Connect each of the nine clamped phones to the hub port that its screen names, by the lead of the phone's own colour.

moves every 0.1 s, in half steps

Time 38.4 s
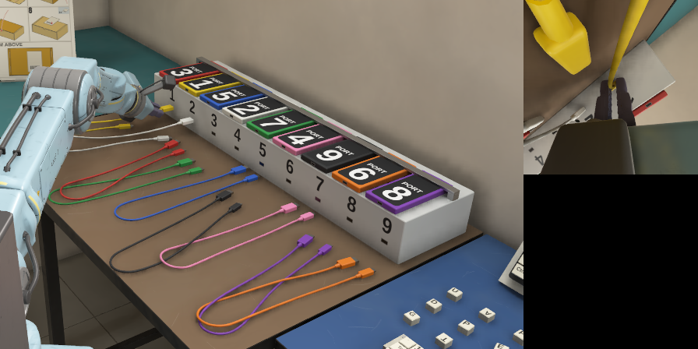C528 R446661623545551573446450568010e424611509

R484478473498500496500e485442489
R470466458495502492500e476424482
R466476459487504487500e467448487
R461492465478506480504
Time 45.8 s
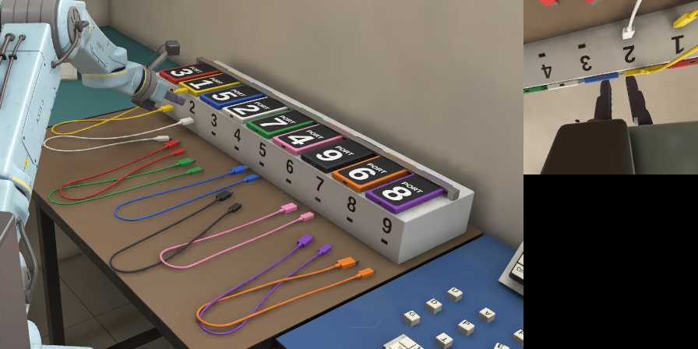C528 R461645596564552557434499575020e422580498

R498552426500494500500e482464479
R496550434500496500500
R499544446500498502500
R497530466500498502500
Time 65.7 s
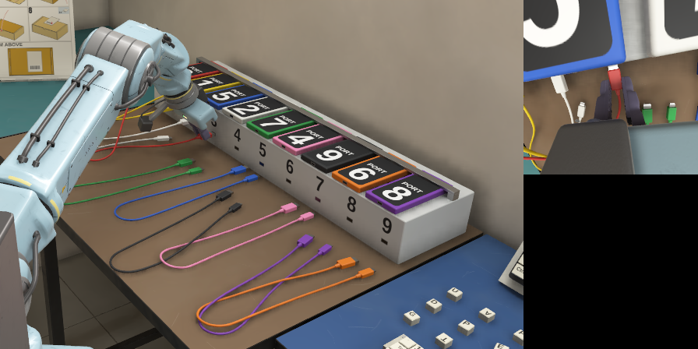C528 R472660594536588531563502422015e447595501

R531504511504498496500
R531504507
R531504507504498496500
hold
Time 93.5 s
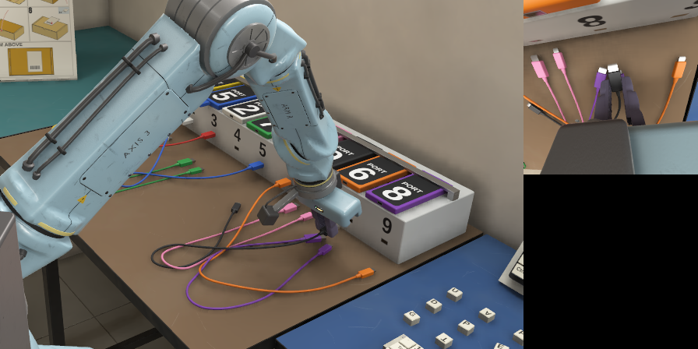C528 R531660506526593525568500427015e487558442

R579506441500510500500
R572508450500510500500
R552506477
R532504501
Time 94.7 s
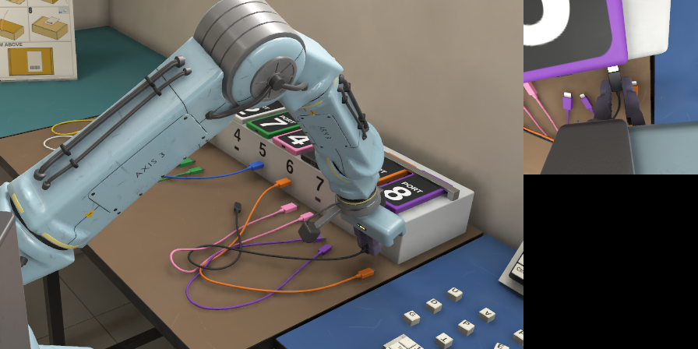C528 R548661497528593523563500423015e496563435

R511498507
R511500507
R511502507
R513500511502500498500
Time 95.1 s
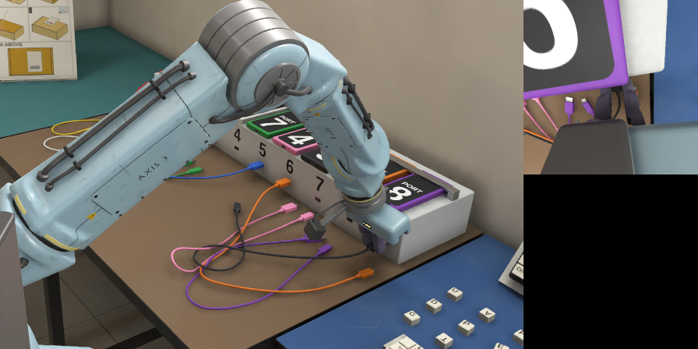C528 R550661498528593523563500423015e497565436

R515502513
R517504517504498496500
R520504518
R513504515504498496500
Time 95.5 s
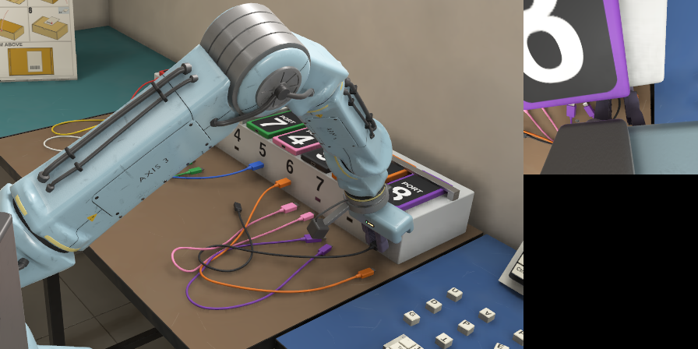C528 R551661500529593523563500422015e498566437

hold
hold
R511502511502496498500e508506495
R506502505502498498500e507504493
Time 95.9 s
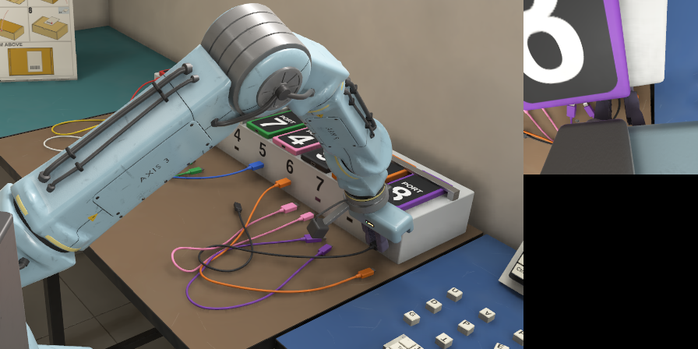C528 R551661500529593523563500422015e498566436

R502500502500498500500e502500496
R498500498e500498498
R498500498500500500500e500498498
hold
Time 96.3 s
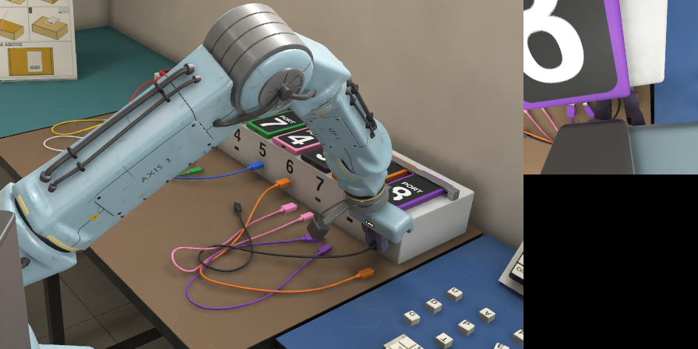C528 R551661500529593523563500422015e498566436

hold
R498500498498500502510
R498500498498500502509
R500500498500500500500
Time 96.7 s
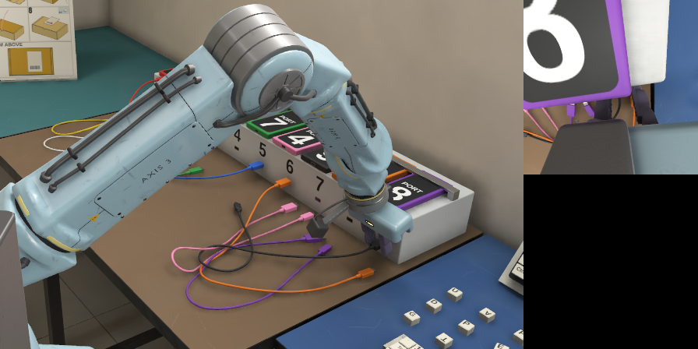C528 R551661500528593523563500422024e498566436

hold
R498498498
R494488497
R486478495500502500500
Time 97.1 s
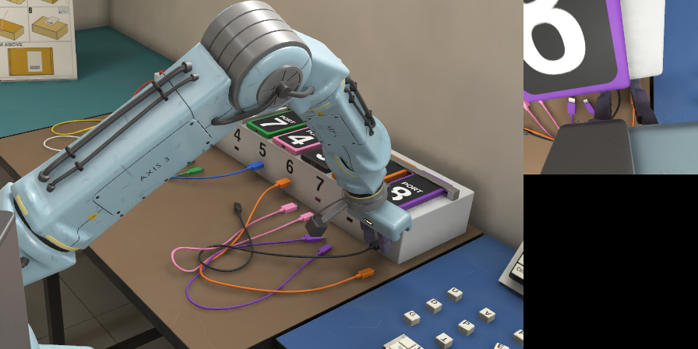C528 R550659499528593523563500422024e497565435

R462476505500510500500
R439480517500522500500
R422486531500530500500
R421494537500534500500
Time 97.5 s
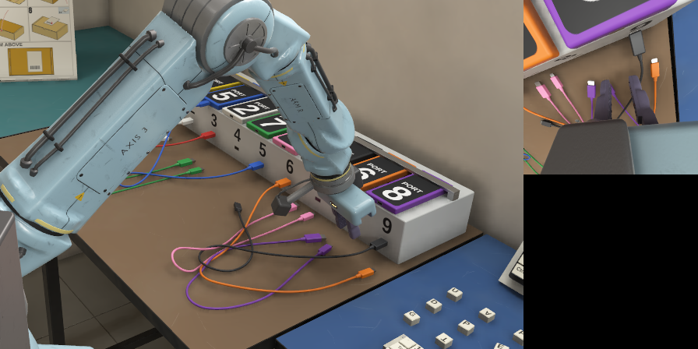C528 R537656503531593518548501413024e487557442

R421500537498534500500
R425500535498532500500e441486555
R444498527500524500500
R467500515500514500500
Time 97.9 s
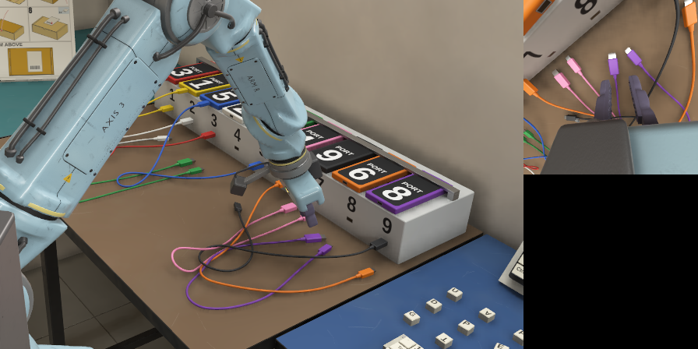C528 R523656510534593512530501405024e474554454

R485500507500506500500
hold
hold
hold
R504512504
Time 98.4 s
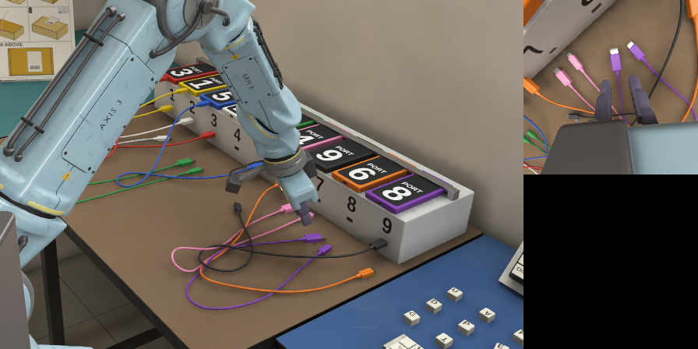C528 R521656511534593511528501404024e473553455

R510526505
R515540507
R517546507
R514538505
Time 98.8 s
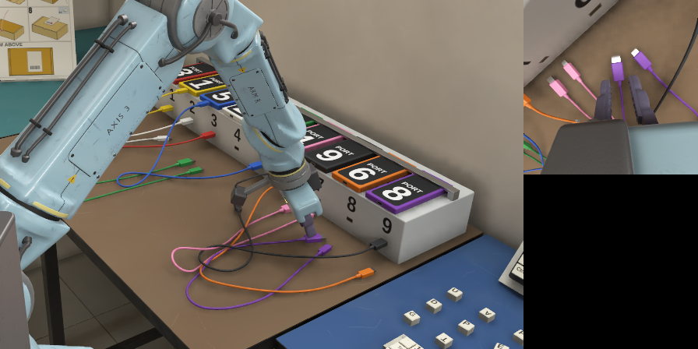C528 R524662512534593511528501404024e476558460

R510526503500500500476
R506512497
hold
R500500496
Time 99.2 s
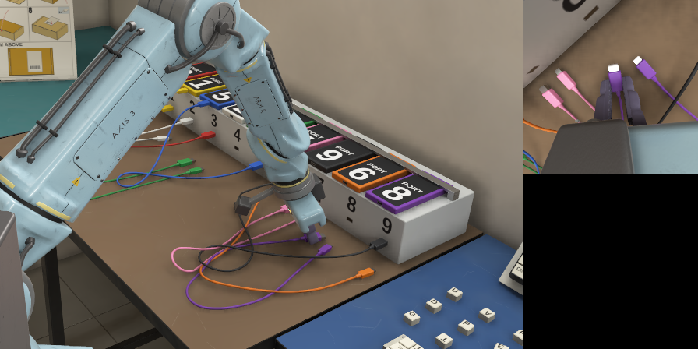C528 R526667512534593511528501404015e477561461

hold
hold
hold
R500490500500498500500
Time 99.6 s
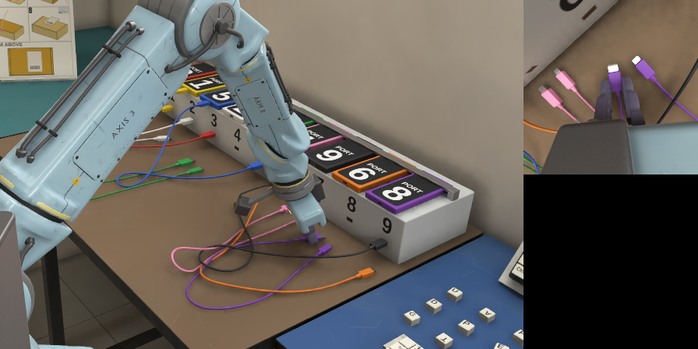C528 R526667512534593511528501404015e477561461

R502478498500494500500
R508474497500484500500
R516478499500474500500
R520486498500470500500
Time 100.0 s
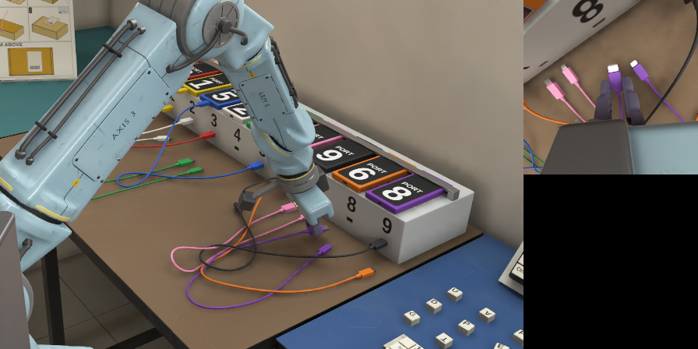C528 R527662512533593515539501408015e479558456

R522492498500468500500
R524496502500468500500
R526496504502470500500
R523498508502480500500
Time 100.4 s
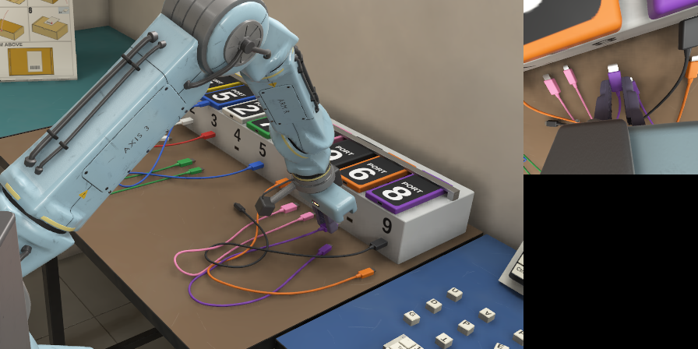C528 R533661512529593522559500420015e487560448

R519502510500490500500
R511504509
hold
hold
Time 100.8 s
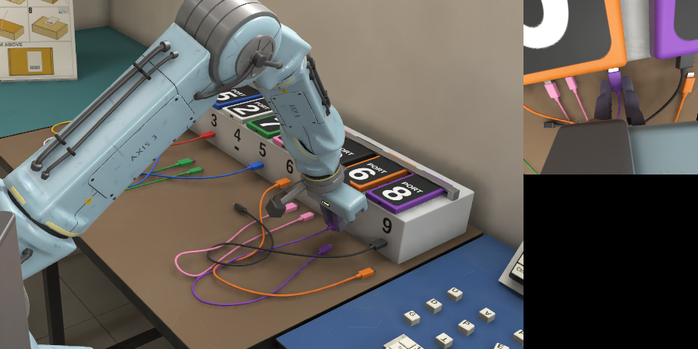C528 R535661513528593523563500422015e489563448

hold
hold
R504500504
R509498507
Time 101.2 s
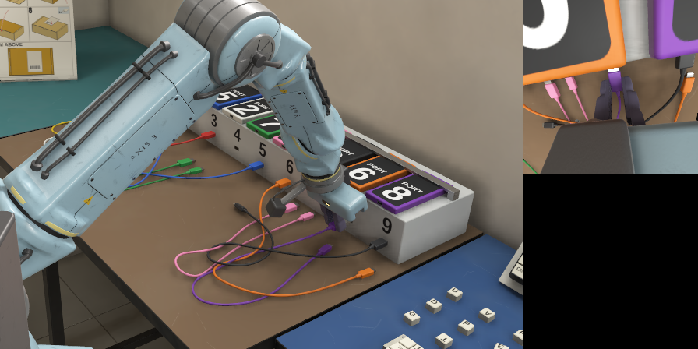C528 R536661513528593523563500422015e489563448

R511500507500498500500
R511500507
R513502511
R515502513502500498500
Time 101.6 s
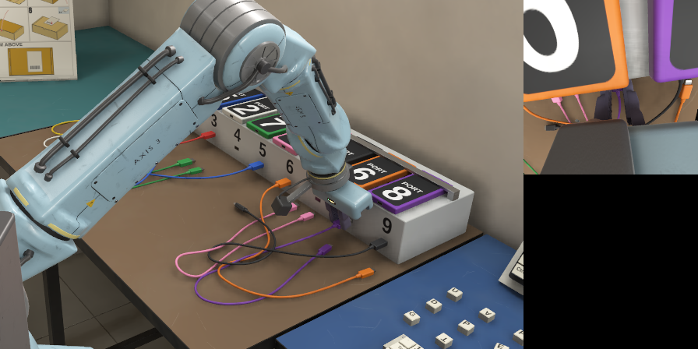C528 R538661515528593523563500423015e491565448

R517504513504498496500
R519504512504498496500
R517504511504498496500
hold
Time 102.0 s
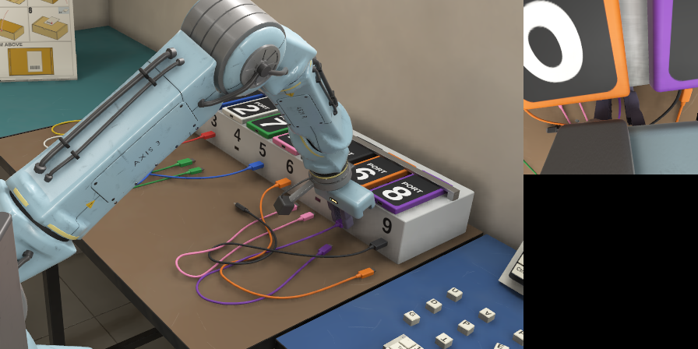C528 R539661516529593524563500422015e491565449

hold
R513502509502498498500
R508502505
R502500502500498500500
